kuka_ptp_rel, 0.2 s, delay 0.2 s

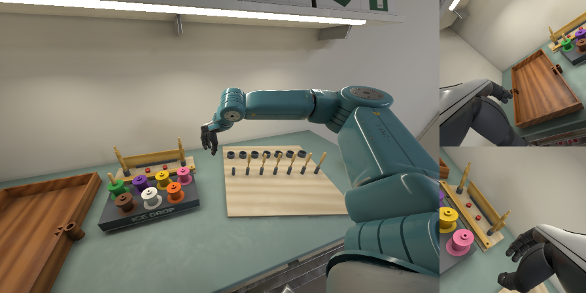R joints 128 63 -111 112 -110 67 -119, 560 -313 189, 1 1 -100, 99 -13 1, 31, tips 15 24 125, 24 70 125, 6 70 125. L joints 36 87 21 126 93 -98 35, 388 391 316, 0 0 -100, -100 0 0, 96, tips 15 12 123, 21 -106 124, 4 -106 125. Torso joints 227. Base. Head -38 33. Camera 172 -55 501, 66 -52 -54, -62 -79 0

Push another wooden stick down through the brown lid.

R: PTP_REL {A1 0.24, A2 7.02, A3 0.76, A4 -0.20, A5 0.75, A6 0.36, A7 -6.21}
R: GRIP(31.2)
